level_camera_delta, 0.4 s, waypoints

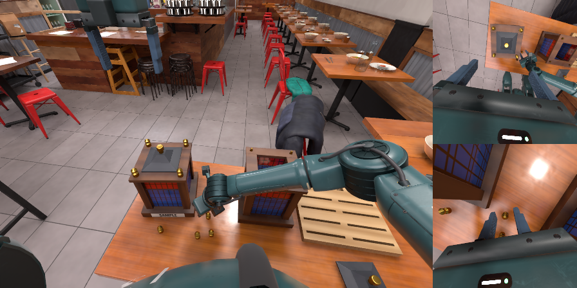R -30 575 319, -18 94 29, 84 -1 54, 36. L -183 129 402, 0 100 0, 99 0 -17, 110. Base. Camera 639, 0 66 75, 100 0 0

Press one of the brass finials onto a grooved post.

R500515495500500500500 L500501500 B500500500
